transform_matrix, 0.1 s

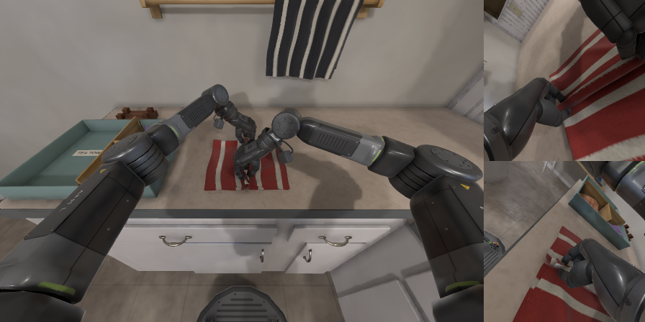R 445 -13 14, 1 -1 -100, 0 100 -1, 0, tips 16 40 123, 20 54 124, 6 45 63, -10 43 56, -22 42 51. L 628 -16 15, 14 0 -99, 0 100 0, 0, tips 16 -39 123, 18 -54 124, 7 -45 63, -10 -43 56, -22 -42 51. Base. Head 0 42. Camera 92 0 429, 72 0 -70, 0 -100 0
right matrix: -1.000 -0.001 0.007 0.445 -0.001 1.000 -0.007 -0.013 -0.007 -0.007 -1.000 0.014; gripper: 0.000; thumb: 0.016 0.040 0.123; index: 0.020 0.054 0.124; middle: 0.006 0.045 0.063; ring: -0.010 0.043 0.056; little: -0.022 0.042 0.051
left matrix: -0.991 0.000 0.135 0.628 0.000 1.000 -0.002 -0.016 -0.135 -0.002 -0.991 0.015; gripper: 0.000; thumb: 0.016 -0.039 0.123; index: 0.018 -0.054 0.124; middle: 0.007 -0.045 0.063; ring: -0.010 -0.043 0.056; little: -0.022 -0.042 0.051
base: 0.000 0.000 0.000
head: 0.001 0.733

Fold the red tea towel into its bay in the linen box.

right matrix: -1.000 -0.002 0.002 0.444 -0.002 1.000 -0.013 -0.015 -0.002 -0.013 -1.000 0.009; thumb: 0.017 0.057 0.117; index: 0.020 0.038 0.117; little: -0.021 0.041 0.051
left matrix: -0.991 0.000 0.134 0.629 0.000 1.000 0.003 -0.015 -0.134 0.003 -0.991 0.010; thumb: 0.017 -0.057 0.116; index: 0.020 -0.039 0.118; ring: -0.010 -0.044 0.056; little: -0.021 -0.042 0.051
